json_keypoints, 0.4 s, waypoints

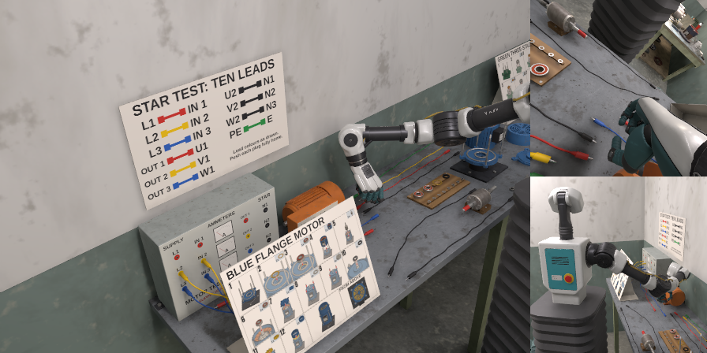R 371 -481 85, 6 -23 -97, -35 91 -24, 10, tips 17 29 106, 18 65 108, 7 43 74, -10 40 66, -21 40 59. Base. Camera 985 713 1004, -19 -83 -52, -96 28 -9
{"arm": {"points": [363.6, -453.3, 202.0, 376.2, -494.4, 88.9, 365.8, -467.0, 81.9], "thumb": [17.5, 29.2, 106.3], "index": [18.0, 65.4, 107.8], "middle": [6.6, 43.3, 74.0], "ring": [-9.7, 40.0, 65.7], "little": [-21.0, 39.5, 59.2]}, "base": [0.0, 0.0, 0.000]}

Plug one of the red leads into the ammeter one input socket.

{"arm": {"points": [424.9, -408.3, 152.4, 405.1, -425.8, 34.4, 404.6, -395.3, 33.9], "thumb": [17.4, 29.2, 106.3], "index": [17.8, 66.1, 107.4], "middle": [6.6, 43.3, 74.1], "little": [-20.7, 39.5, 59.4]}, "base": [-0.2, -0.1, 0.000]}
